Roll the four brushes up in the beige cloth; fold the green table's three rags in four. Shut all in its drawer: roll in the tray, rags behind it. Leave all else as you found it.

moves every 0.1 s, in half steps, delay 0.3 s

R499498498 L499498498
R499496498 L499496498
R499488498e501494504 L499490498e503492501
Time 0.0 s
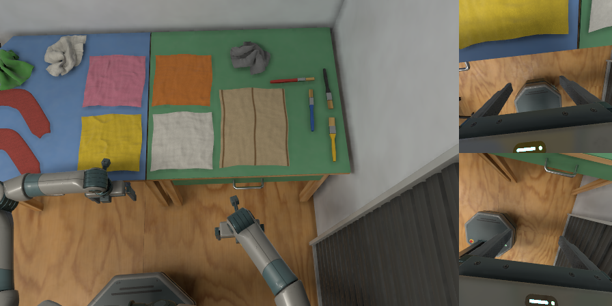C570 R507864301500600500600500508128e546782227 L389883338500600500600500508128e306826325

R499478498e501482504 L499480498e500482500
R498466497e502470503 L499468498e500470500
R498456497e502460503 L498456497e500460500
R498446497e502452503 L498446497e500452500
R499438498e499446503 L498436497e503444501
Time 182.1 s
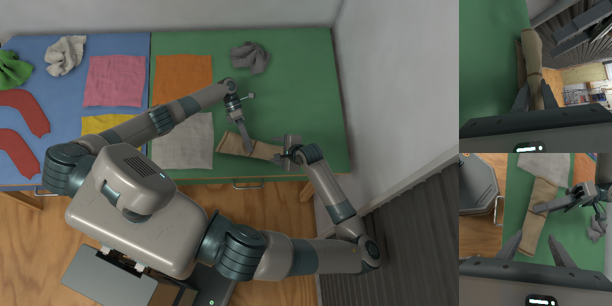C570 R541861383467586540504459591071e593799277 L520876386538543418498412453027e435813390

L496496498
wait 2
L496496498503500500500
L496496498504500499510
L496494498507500499500
L497494500507500499509
L496494501508500501500
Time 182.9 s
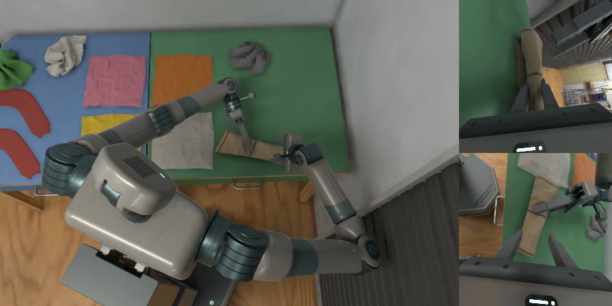C570 R541861383467586540504459591071e593799277 L520875386538544418498412452035e434814390

L496496501510500499500
L495494504510500499500
L494492508510500499504
L490488513510500499500
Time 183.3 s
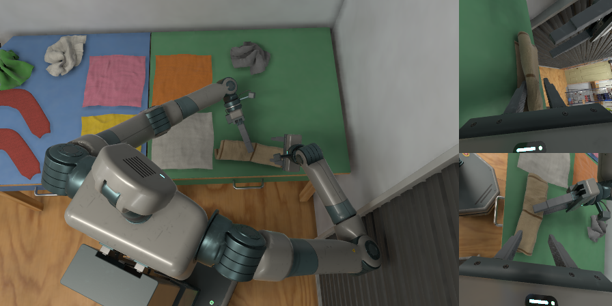C570 R541861383467586540504459591071e593799277 L520875386537547420498415448044e431816390

L487486519512500498500
L487484522512500498500
L485482523512500498504
L485480526513500500500
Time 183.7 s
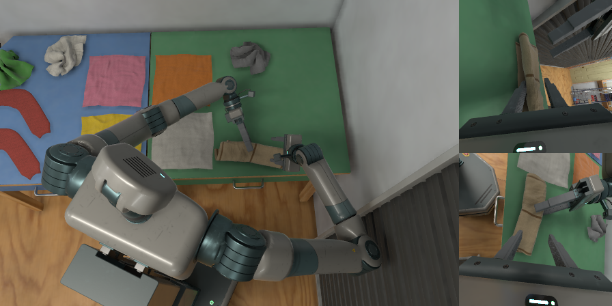C570 R541861383467586540504459591071e593799277 L519874388538552423498418443048e427816391

L485478526513500500500
L486476527512500498500
L485472526510500499503
L485470523512500498500
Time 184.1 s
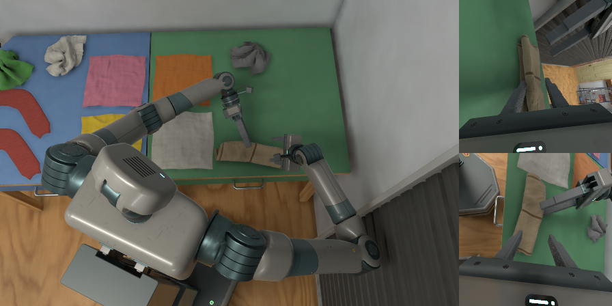C570 R540861383467586540504459591071e593799277 L517871393538557427498422437052e423816393

L481472518513500500496
L479474510516500500500e464494517
L478476502517500499495
L475476498520500499500
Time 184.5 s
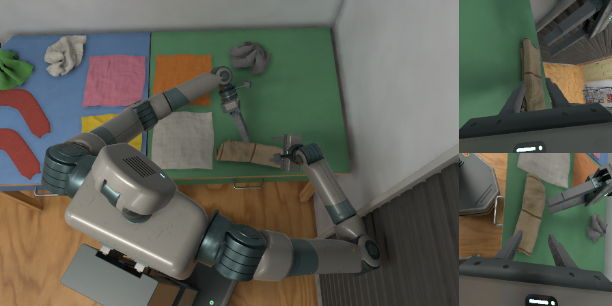C570 R541861383467586540504459591071e593799277 L515866397538563432497427431055e419815396

L471476496522500498500
L465476495524500498495
L462478495527500498500
L459478495530502498495
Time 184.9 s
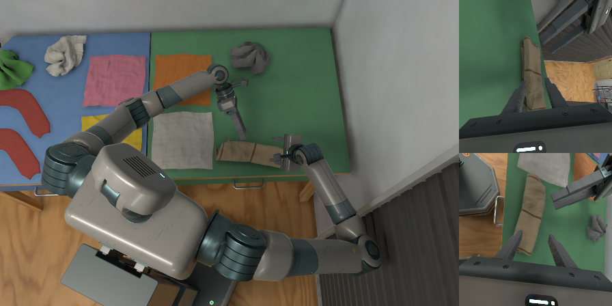C570 R541861383467586540504459591071e593799277 L511862397539570440497436423045e411816397

L456478495530502498500
L451480494533500499495
L446482495536500499500
L444482495538500499495
